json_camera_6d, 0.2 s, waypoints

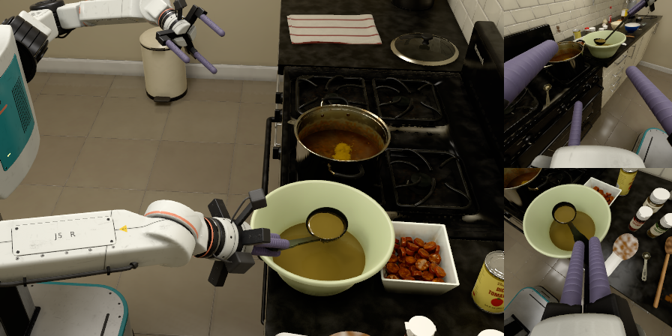R 46 136 1024, 70 16 70, 72 -18 -67, 11. L -117 -295 1504, 62 62 -48, -76 30 -58, 116. Camera 989, 1 -77 -64
{"right": {"position": [0.046, 0.136, 1.024], "rotation": [-0.020, -0.971, 0.238, 0.718, -0.179, -0.672], "gripper": 0.011}, "left": {"position": [-0.117, -0.295, 1.504], "rotation": [0.215, -0.721, -0.658, -0.755, 0.305, -0.581], "gripper": 0.116}}

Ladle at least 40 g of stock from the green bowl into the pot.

{"right": {"position": [0.043, 0.117, 1.016], "rotation": [-0.005, -0.971, 0.238, 0.712, -0.171, -0.681], "gripper": 0.000}, "left": {"position": [-0.117, -0.295, 1.504], "rotation": [0.214, -0.722, -0.658, -0.755, 0.305, -0.580], "gripper": 0.116}}
